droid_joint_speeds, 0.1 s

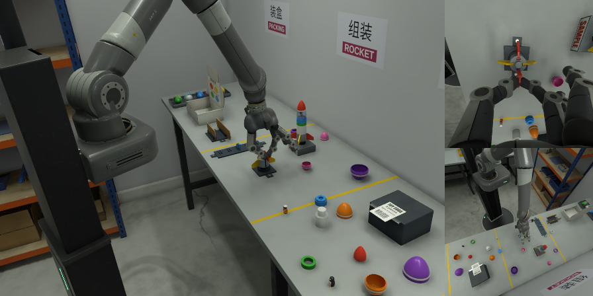R joints -14 45 -20 113 31 23 -23, 578 -38 90, 12 -3 -99, 95 -30 12, 0, tips 0 -10 175, 30 95 176, 0 9 177, -30 95 176. Torso joints 870. Camera -237 -929 742, 51 73 -46, 78 -61 -10

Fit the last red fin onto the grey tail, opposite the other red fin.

[-0.02, 0.05, 0.01, -0.02, -0.03, -0.04, -0.01, 1.00, 0.000, 0.000, 0.000, 0.000, 0.000, 0.000, 0.000, 0.000, 0.000, 0.000, 0.000, 0.000, 0.001]
